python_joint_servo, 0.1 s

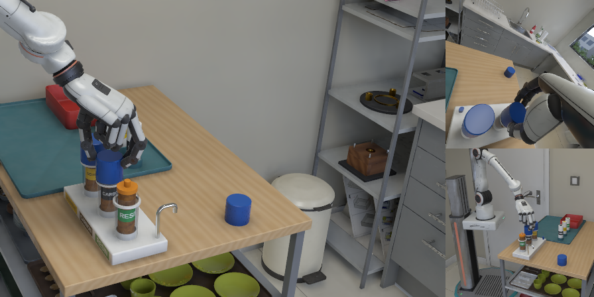R joints 26 -3 134 -54 25 61, 480 -250 179, 0 0 -100, 61 -79 0, 54, tips 23 29 177, 35 104 178, 9 104 178, -14 60 80, -31 60 73. Torso joints 556. Base. Camera -385 -1318 915, 67 58 -46, 68 -73 8
arm.servo_j([0.455, -0.045, 2.336, -0.939, 0.429, 1.057])
arm.gripper.move(0.054)
arm.move_thumb(0.023, 0.029, 0.177)
arm.move_index(0.035, 0.104, 0.178)
arm.move_middle(0.009, 0.104, 0.178)
arm.move_ring(-0.014, 0.060, 0.080)
arm.move_little(-0.031, 0.060, 0.073)
torso.move(0.556)
base.move(0.000, 0.000, 0.000)

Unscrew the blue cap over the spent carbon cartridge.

arm.servo_j([0.414, -0.032, 2.324, -1.050, 0.536, 1.247])
arm.gripper.move(0.056)
arm.move_thumb(0.023, 0.028, 0.177)
arm.move_index(0.035, 0.106, 0.178)
arm.move_middle(0.009, 0.106, 0.178)
arm.move_ring(-0.014, 0.061, 0.079)
